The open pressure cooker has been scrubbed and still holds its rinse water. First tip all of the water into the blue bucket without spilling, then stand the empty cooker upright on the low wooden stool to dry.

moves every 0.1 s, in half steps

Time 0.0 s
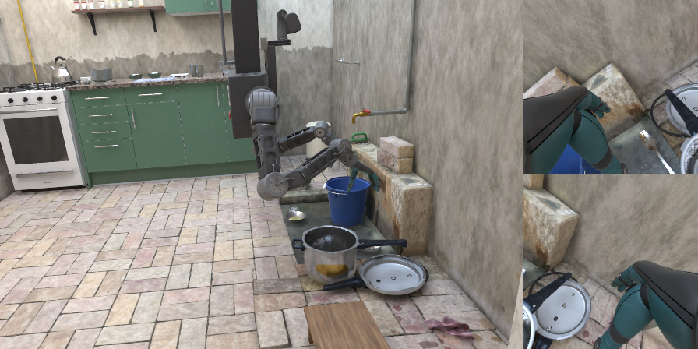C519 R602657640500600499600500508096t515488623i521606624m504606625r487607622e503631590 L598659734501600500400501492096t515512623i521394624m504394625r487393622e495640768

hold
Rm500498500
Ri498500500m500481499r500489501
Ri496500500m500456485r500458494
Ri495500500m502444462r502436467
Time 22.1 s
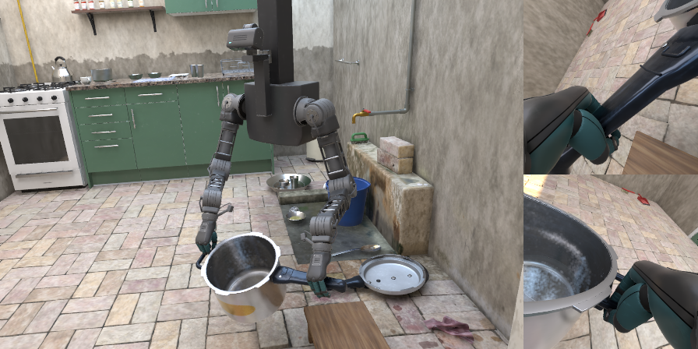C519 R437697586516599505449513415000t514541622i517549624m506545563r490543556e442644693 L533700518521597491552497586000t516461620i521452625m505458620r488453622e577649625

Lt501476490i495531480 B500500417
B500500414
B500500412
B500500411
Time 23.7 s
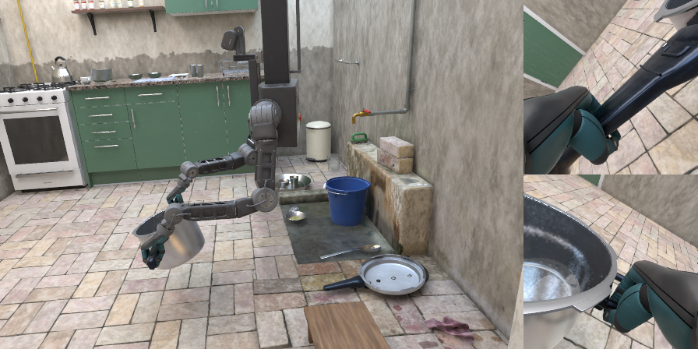C519 R384697699513599490401513495000t515541623i517549624m506545563r490543556e475644755 L381700581504597477600497506000t515461620i521454624m505458620r488453622e494649605

B500500434
Ri509464474 B500500439
Lt502475490i495529481 B500500444
B500500450
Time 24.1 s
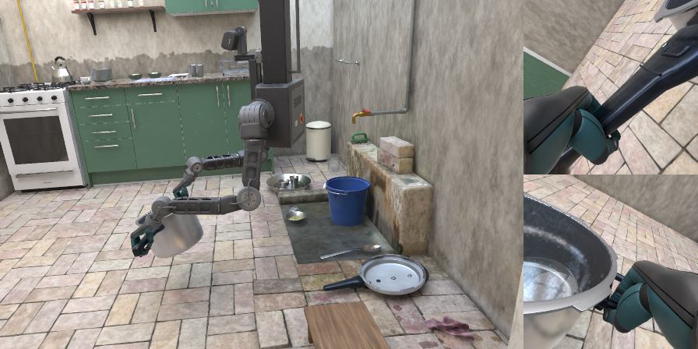C519 R387697721512599488401513511000t515541623i517549624m506545563r490543556e487644761 L364700606500597477599497489000t515462620i521454624m505458620r488453622e479649610

B500500456
Rt514540475 B500500462
B500500469
B500500475
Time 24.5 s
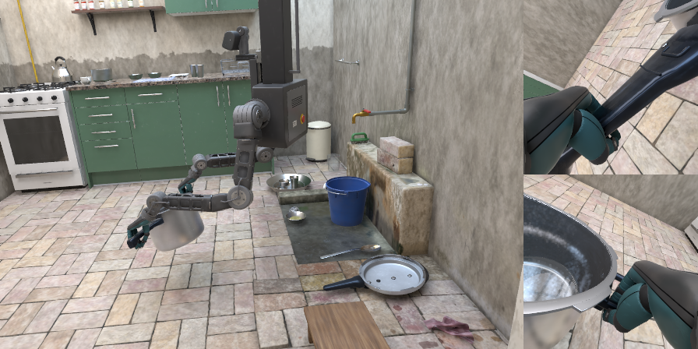C519 R390697734510599486403513521000t515541623i517549624m506545563r490543556e494644764 L356700622498597477598497479000t515462620i521454624m505458620r488453622e470649615

Rt514540474i509464475 B500500482
B500500489
B500500495
B500500495
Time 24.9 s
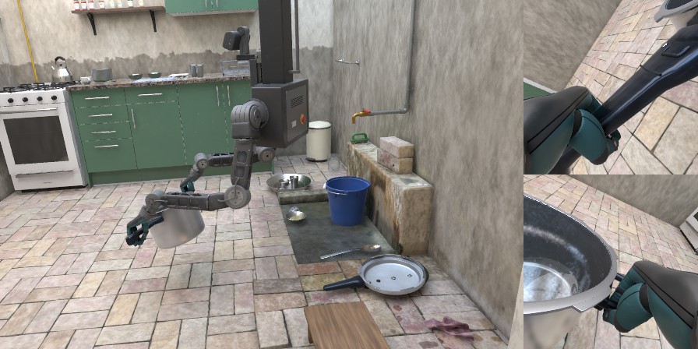C519 R391697737510599486404513524000t515541623i517549624m506545563r490543556e497644764 L354700626497597477597497476000t515462620i521454624m505458620r488453622e467649617

B500500491
B500500484
B500500476
Rt514540474 B500500469
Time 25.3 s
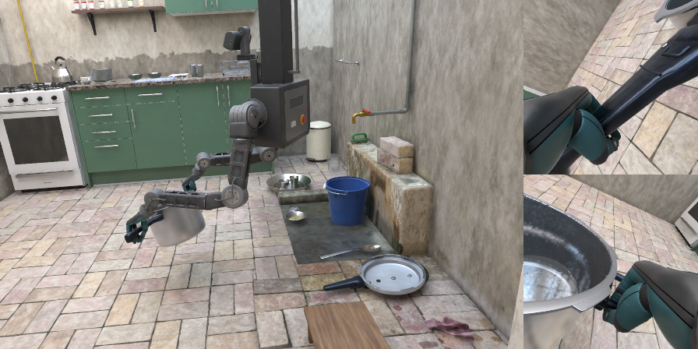C519 R394698743509599486405513529000t515541623i517549624m506545563r490543556e500644765 L351700634496597477596497471000t515462620i521454624m505458620r488453622e464649619

B500500463
Li495530480 B500500457
B500500450
B500500444
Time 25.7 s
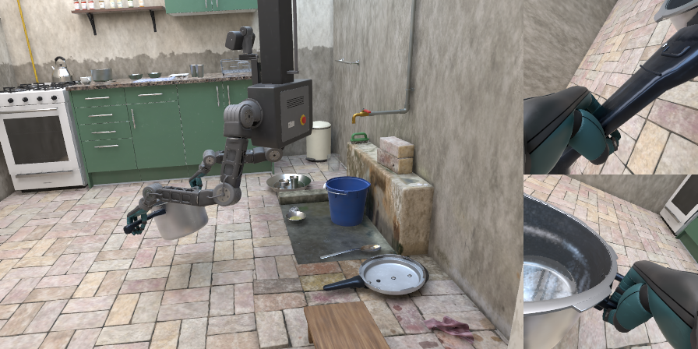C519 R401697758507599485410513541000t515541623i517549624m506545563r490543556e508644767 L345700655493597478591497459000t515462620i521454624m505458620r488453622e456649625

B500500439
B500500435
B500500430
B500500425
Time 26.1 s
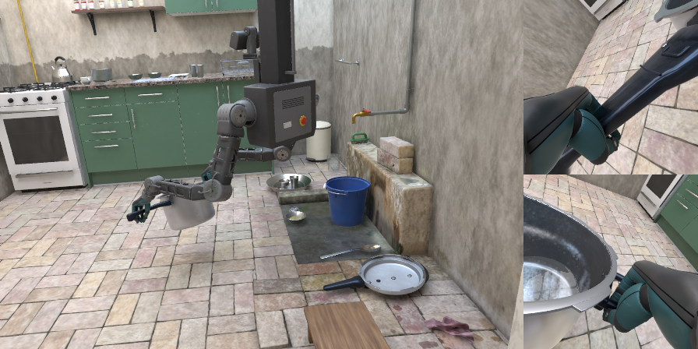C519 R415697779504599484419513557000t515541623i517549624m506545563r490543556e522644767 L341700688489597480582497443000t515462620i521454624m505458620r488453622e444649637

B500500421
B500500418
B500500415
R496490501501502499500 B500500413
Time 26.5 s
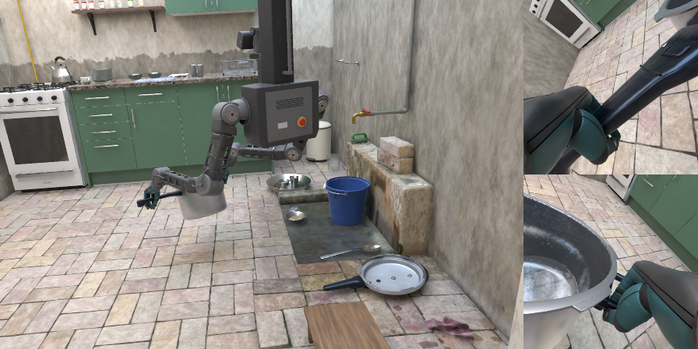C519 R438697800500599483434513574000t515541623i517549624m506545563r490543556e539644764 L345700729485597483567497425000t515462620i521454624m505458620r488453622e434649655

Rt515540474 B500500411
B500500410
B500500409
B500500408
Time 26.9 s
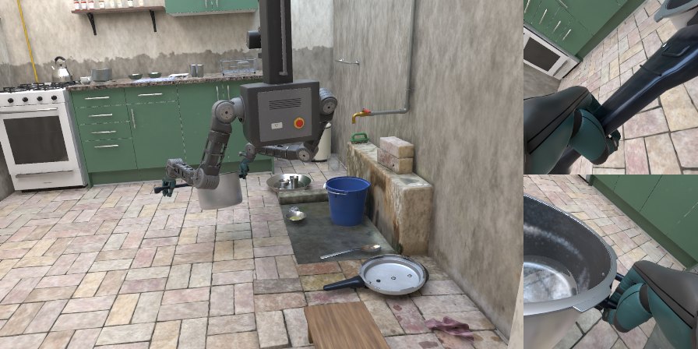C519 R468697816496599484456513589000t516541623i517549624m506545563r490543556e555644756 L359700771481597487546497411000t515462620i521454624m505458620r488453622e427649677

Ri510464474 B500500408
B500500409
B500500411
B500500413
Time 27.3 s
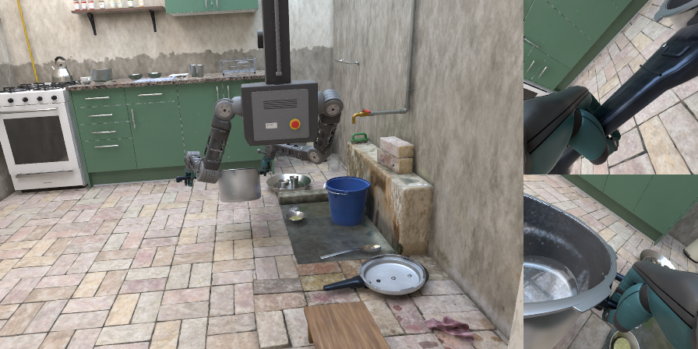C519 R501697825492599485479513597000t516541623i517549624m506545563r490543556e570644744 L384700809478597492522497402000t515462620i521454624m505458620r488453622e426649700

B500500415
B500500418
B500500421
B500500425
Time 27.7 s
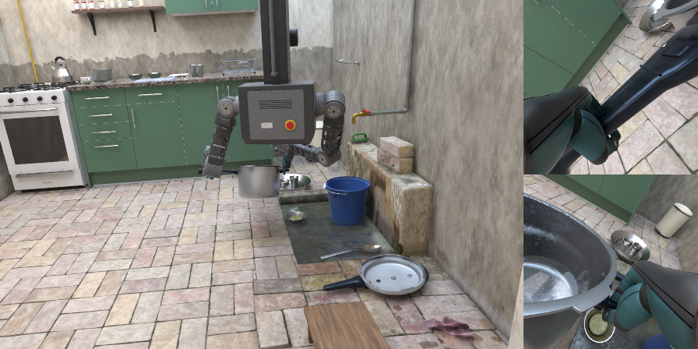C519 R531697825489599487502513599000t516541623i517549624m506545563r490543556e580644730 L414700835477597497499497400000t515462620i521454624m505458620r488453622e430649721

B500500429
B500500434
B500500439
B500500444
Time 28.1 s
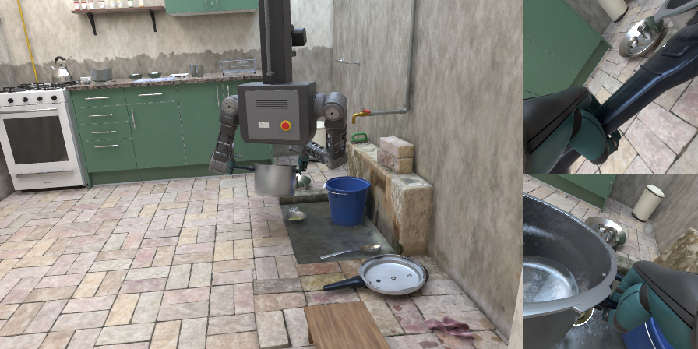C519 R555697820487599489520513597000t516541623i517549624m506545563r490543556e586644717 L442700852477597501481497402000t515462620i521454624m505458620r488453622e437649737

B500500450
B500500456
B500500462
B500500469
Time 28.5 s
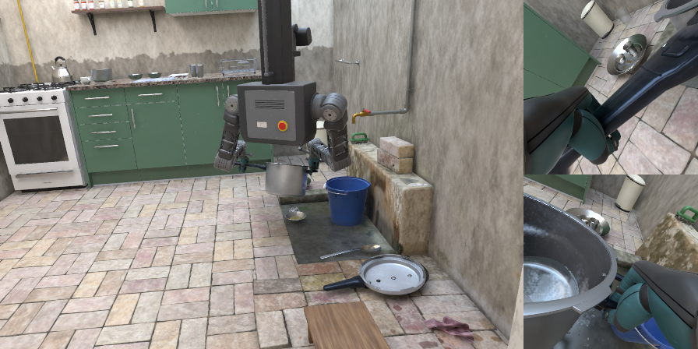C519 R570697814486599491532513594000t516541623i517549624m506545563r490543556e589644708 L462700859477597504469497405000t515462620i521454624m505458620r488453622e443649747

B500500476
B500500483
B500500489
hold
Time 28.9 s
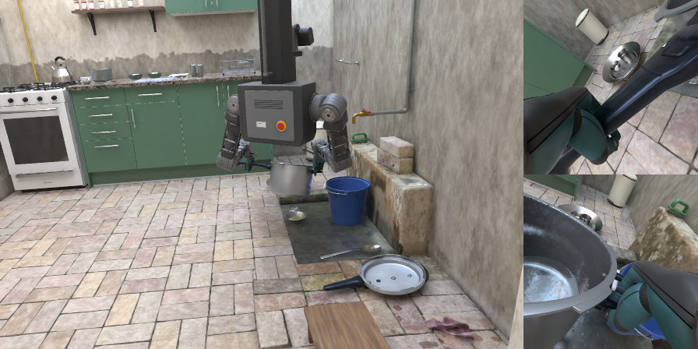C519 R575697812486599491536513592000t516541623i517549624m506545563r490543556e590644704 L469700862478597505465497406000t515462620i521454624m505458620r488453622e446649751

hold
hold
hold
hold
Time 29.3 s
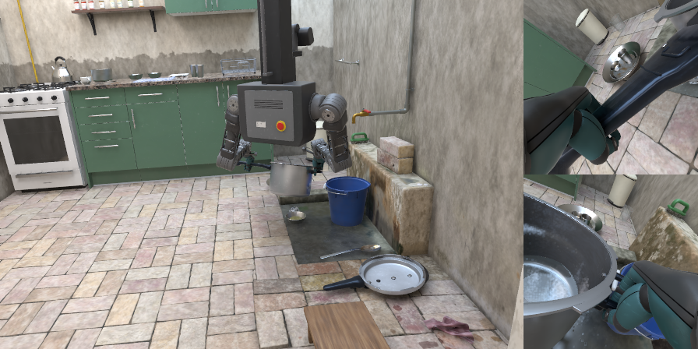C519 R575697812486599491536513592000t516541623i517549624m506545563r490543556e589644704 L469700862478597505465497406000t515462620i521454624m505458620r488453622e446649751

hold
R505486509504498499500 L503482497504498499500
R510480510509494497500 L500472489510494499500
R515476510514490497500 L502460476518490499500
